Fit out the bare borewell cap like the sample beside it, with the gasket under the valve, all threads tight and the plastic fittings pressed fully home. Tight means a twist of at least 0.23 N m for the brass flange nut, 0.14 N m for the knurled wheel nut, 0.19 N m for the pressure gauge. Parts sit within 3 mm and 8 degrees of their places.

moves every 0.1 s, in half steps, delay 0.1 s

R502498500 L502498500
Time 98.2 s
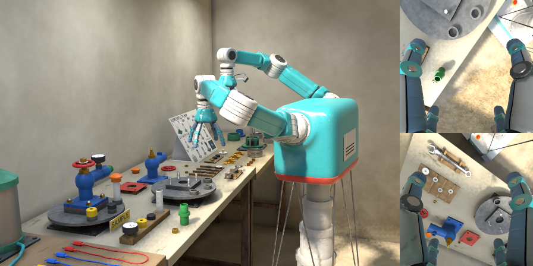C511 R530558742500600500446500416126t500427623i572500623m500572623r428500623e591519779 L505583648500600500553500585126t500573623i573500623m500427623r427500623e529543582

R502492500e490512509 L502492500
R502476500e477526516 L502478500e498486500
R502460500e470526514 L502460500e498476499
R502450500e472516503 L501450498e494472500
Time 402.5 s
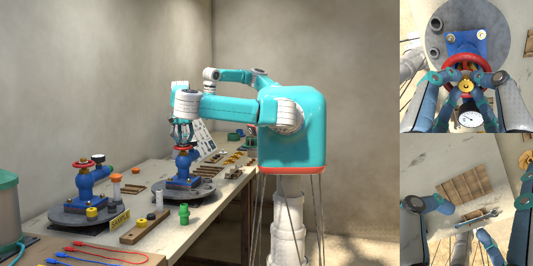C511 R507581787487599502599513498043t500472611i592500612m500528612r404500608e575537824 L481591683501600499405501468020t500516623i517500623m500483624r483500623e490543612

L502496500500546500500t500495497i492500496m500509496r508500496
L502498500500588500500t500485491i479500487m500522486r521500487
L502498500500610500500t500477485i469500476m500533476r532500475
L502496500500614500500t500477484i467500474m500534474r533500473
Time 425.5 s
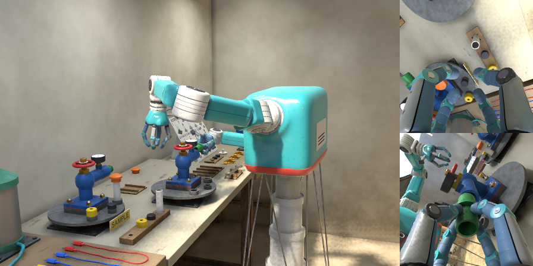C511 R499608735464502407526596492021t500484623i517500623m500519623r483500623e590614791 L459582631488599506598513487031t500522623i522500623m500477623r477500623e493536562

R504508491i460501464r539501465
Ri460501464r539501465
Ri460502464r539502465
R500498498i460502465r539502465
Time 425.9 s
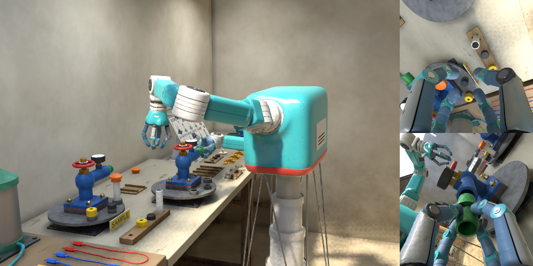C511 R500610733464500407524597491021t500484623i517500623m500519623r483500623e591617788 L459582631488599506598513487031t500522623i522500623m500477623r477500623e494536562

R497498486502500500500i460502465r539502465
R493500473i460502465r539502465
R491498471502498500500i460502465r539502465
R492498477i460502465r539502465
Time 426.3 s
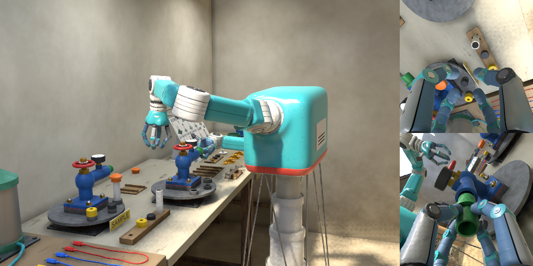C511 R498611729465501406524597492021t500484623i517500623m500519623r483500623e589617787 L459582631488599506598513487031t500522623i522500623m500477623r477500623e493536562

R496498484502500500500i460502465r539502465
R497498486i460502465r539502465
R497496488i460502465r539502465
R497498488i460502464r539502465 L500498500
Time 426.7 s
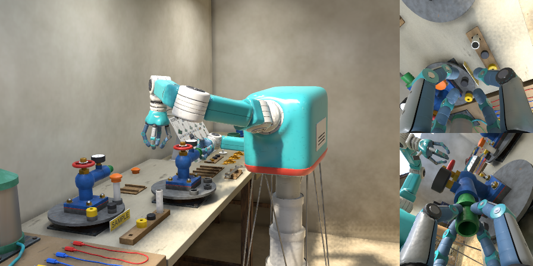C511 R497611726465502406525597493021t500484623i517500623m500519623r483500623e587617786 L459582631488599506598513487031t500522623i522500623m500477623r477500623e493536562

Ri460502464r539502465
Ri460502464r539502465
Rt500528480i460502465r539502465
Ri460502464r539502465
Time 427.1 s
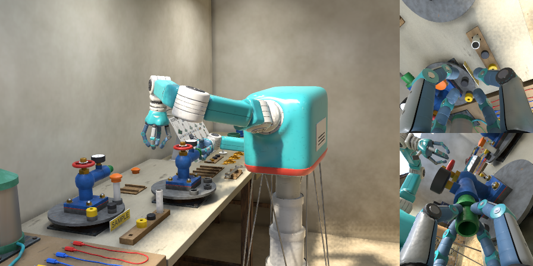C511 R497611725465502406525597493021t500484623i517500623m500519623r483500623e587617786 L459582631488599506598513487031t500522623i522500623m500477623r477500623e493536562

R500498498i460502464r539502465
R498498492i460502464r539502465
R495498487i460502464r539502465
R494496483i460502464r539502465
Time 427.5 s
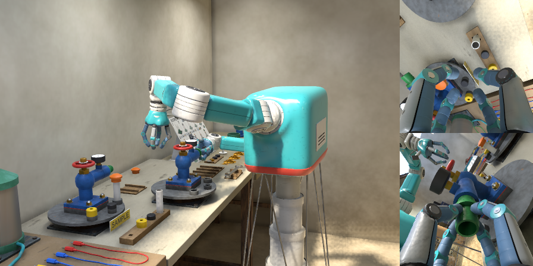C511 R496611724465502406525597493021t500484623i517500623m500519623r483500623e587617785 L459582631488599506598513487031t500522623i522500623m500477623r477500623e493536562

R493498481i460502464r539502465
R494498483i460502464r539502465
R497498486i460502464r539502465
R497498488i460502464r539502465
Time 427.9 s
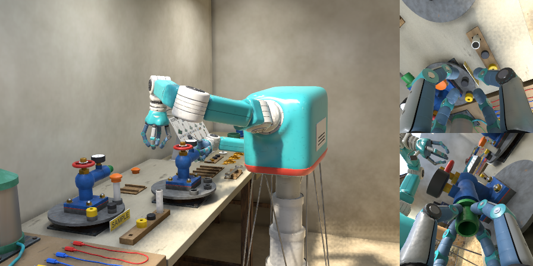C511 R495611721465502406525597493021t500484623i517500623m500519623r483500623e585617784 L459582631488599506598513487031t500522623i522500623m500477623r477500623e493536562

R495498487i460502464r539502465
R495498487i460502464r539502465
R497498488i460502464r539502465
R497498486i460502465r540502465 L501498498
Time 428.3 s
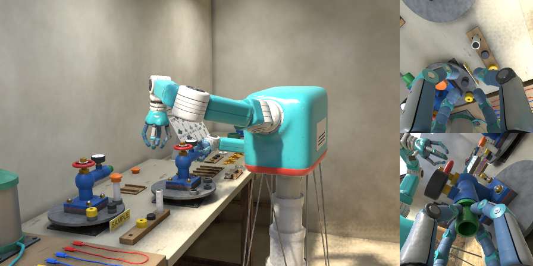C511 R494611719465502406525597493021t500484623i517500623m500519623r483500623e584618783 L459581631488599506598513487031t500522623i522500623m500477623r477500623e493536562

R494498485i460502465r539502465
R497498488i460502465r539502465
R499498494i461502465r539502466
R499498496i460502464r539502465
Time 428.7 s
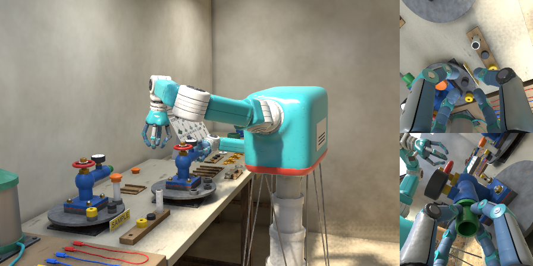C511 R494611719465502407525597493021t500484623i517500623m500518623r483500623e584618783 L459581631488599506598513487031t500522623i522500623m500477623r477500623e493536562

R501498498i460502464r539502465
Ri460502464r539502465
Ri460502464r539502465
Ri460502464r539502465
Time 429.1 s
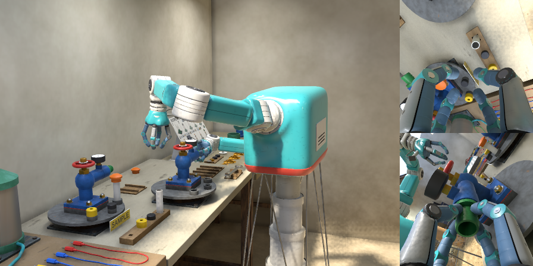C511 R494611719465502406525597493021t500484623i517500623m500519623r483500623e584618783 L459582631488599506598513487031t500522623i522500623m500477623r477500623e493536562

Ri460502464m501459464r539502465
Rt500524485i465502473m501465473r534502474
Rt500510495i485501492m500484492r515501492
Rt500499500i501500500m500501500r499500500
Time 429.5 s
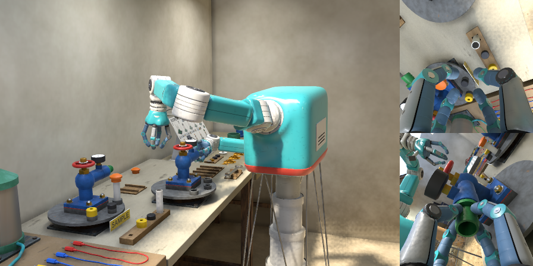C511 R494611719465502406525597493021t500484623i517500623m500519623r482500623e584618783 L459582631488599506598513487031t500522623i522500623m500477623r477500623e493536562

Rt500498500i502500500m500502500r499500500
Rt500497500i502500500m500503500r498500500
R500496498t500497500i503500500m500503500r497500500
Rt500489500i511500500m500510500r489500500
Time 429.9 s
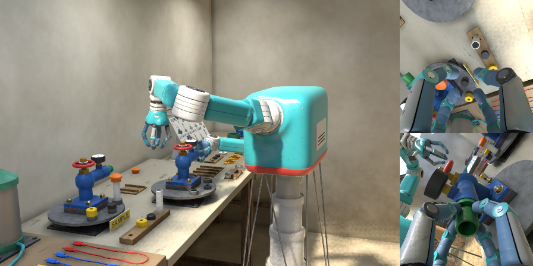C511 R494611719465502406525597493028t500481623i520500623m500522623r480500623e584618783 L459582631488599506598513487031t500522623i522500623m500477623r477500623e493536562

Ri511500500m500509500r488500500
Ri508500500m500506500r488500500
R502498500i503500500r496500500
Rr501500500
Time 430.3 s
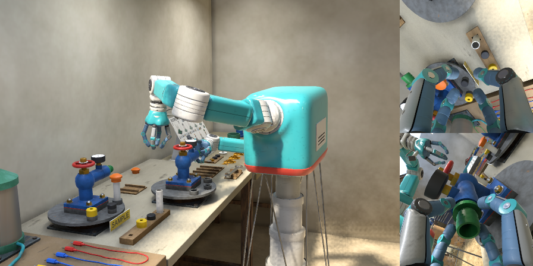C511 R494611719465502406525597493046t500471623i530500623m500530623r468500623e584617783 L459582631488599506598513487031t500522623i522500623m500477623r477500623e493536562

hold
Rr502500500
hold
hold
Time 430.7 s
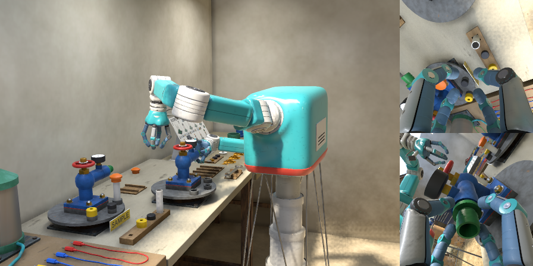C511 R494611719465502406525597493046t500470623i530500623m500530623r470500623e584618783 L459582631488599506598513487031t500522623i522500623m500477623r477500623e493536562

hold
R502498501
R508498515
R514496530
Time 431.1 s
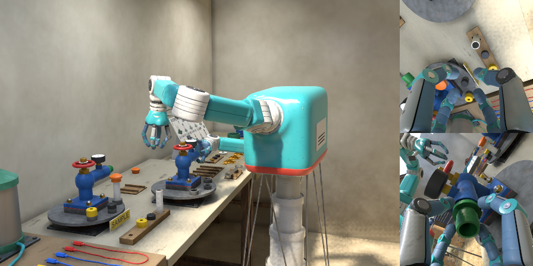C511 R494611719465502406525597493046t500470623i530500623m500530623r470500623e584618783 L459582631488599506598513487031t500522623i522500623m500477623r477500623e493536562

R515496535
R515498533
R509498520
hold
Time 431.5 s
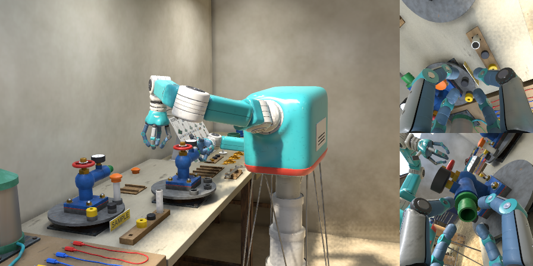C511 R497611727465502406525597493046t500470623i530500623m500530623r470500623e587617786 L459582631488599506598513487031t500522623i522500623m500477623r477500623e493536562

hold
hold
hold
hold
